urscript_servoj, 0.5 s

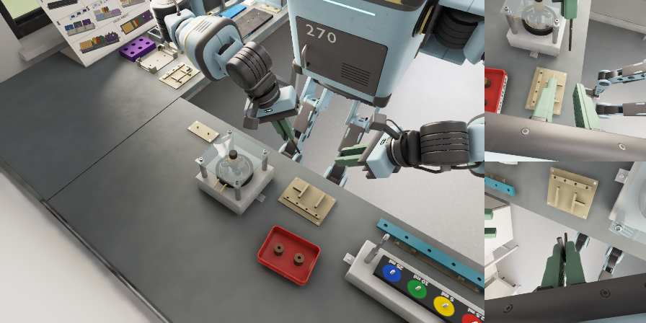R joints 105 20 -84 101 -78 74 52, 411 40 207, -19 40 -90, 40 -80 -45, 5. L joints 87 69 -70 123 113 -59 -47, 396 181 209, 0 -71 -71, -100 1 -1, 24. Torso joints 456. Base. Camera 872 272 781, -46 -38 -80, -60 80 -3
servoj([1.8358, 0.3567, -1.4618, 1.7572, -1.3647, 1.2892, 0.9056]) # right
rq_move(245) # right
servoj([1.5193, 1.2006, -1.2202, 2.1418, 1.9693, -1.0215, -0.8132]) # left
rq_move(200) # left
set_torso([0.456])
set_base([0.000, 0.000, 0.0000])

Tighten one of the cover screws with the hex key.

servoj([2.0132, 0.2524, -1.5344, 1.7057, -1.4443, 1.5997, 0.3936]) # right
rq_move(255) # right
servoj([1.5189, 1.2067, -1.2154, 2.1388, 1.9787, -1.0303, -0.8229]) # left
